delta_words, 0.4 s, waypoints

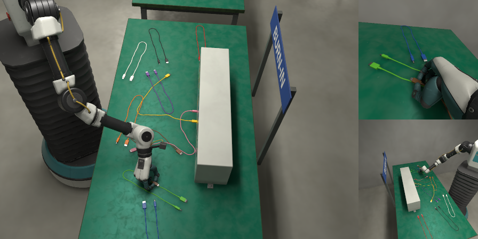R -62 1338 600, 42 88 -22, -45 -1 -89, 2, tips 18 34 106, 18 57 108, 7 45 62, -10 43 56, -22 42 51. Base. Camera 1344, 3 82 57, 100 -3 0

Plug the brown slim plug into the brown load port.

R down 8 ccw 1 close 2t501513493i503487491m500500500r500499500l501499501 B500500500
